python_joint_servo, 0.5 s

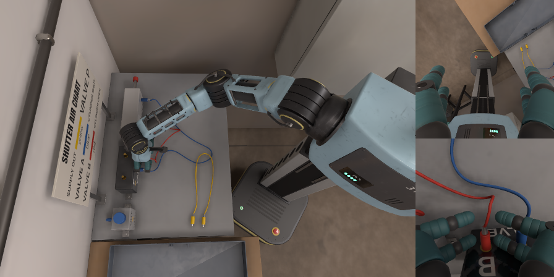R joints -17 50 21 77 54 -82 -56, 308 -591 892, -1 2 -100, 85 52 0, 24, tips 19 -20 109, 19 20 109, -19 20 109, -19 -20 109. L joints 131 11 -98 79 -50 98 -21, 412 -14 1365, 0 0 -100, 0 -100 0, 112, tips 19 66 131, 19 -66 131, -19 -66 131, -19 66 131. Torso joints 861. Base. Camera 444 -291 1847, -33 -15 -93, -56 83 6
right.servo_j([-0.303, 0.872, 0.361, 1.338, 0.938, -1.423, -0.969])
right.gripper.move(0.024)
right.move_thumb(0.019, -0.020, 0.109)
right.move_index(0.019, 0.020, 0.109)
right.move_middle(-0.019, 0.020, 0.109)
right.move_ring(-0.019, -0.020, 0.109)
left.servo_j([2.287, 0.184, -1.707, 1.381, -0.881, 1.711, -0.374])
left.gripper.move(0.112)
left.move_thumb(0.019, 0.066, 0.131)
left.move_index(0.019, -0.066, 0.131)
left.move_middle(-0.019, -0.066, 0.131)
left.move_ring(-0.019, 0.066, 0.131)
torso.move(0.861)
base.move(0.000, 0.000, 0.000)

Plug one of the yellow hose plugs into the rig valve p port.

right.servo_j([-0.444, 0.893, 0.395, 1.693, 0.968, -1.534, -1.000])
right.gripper.move(0.022)
right.move_thumb(0.019, -0.019, 0.110)
right.move_middle(-0.019, 0.019, 0.109)
left.servo_j([2.286, 0.186, -1.707, 1.380, -0.881, 1.711, -0.376])
